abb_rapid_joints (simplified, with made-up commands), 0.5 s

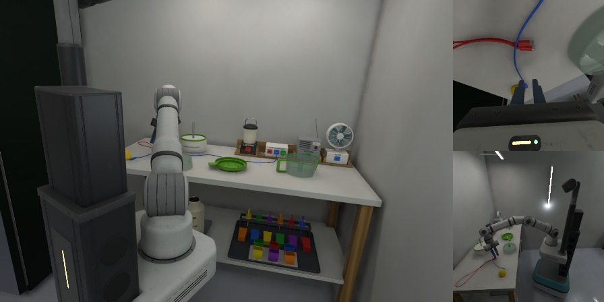R joints -46 54 49 21 91 -121, 466 533 84, -41 9 -91, -26 -97 2, 16. Torso joints 331. Base. Camera -384 -485 452, 79 53 -30, 57 -82 6
MoveAbsJ [-45.9,53.6,48.7,21.1,91.1,-121.0], v10, fine, tool0;
g_MoveTo 15.8;
Set_torso [331.4];
Set_base [0.0,0.0,0.0];

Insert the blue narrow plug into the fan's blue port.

MoveAbsJ [-52.2,60.4,41.6,21.7,95.6,-129.8], v200, fine, tool0;
Set_base [0.1,0.0,0.0];
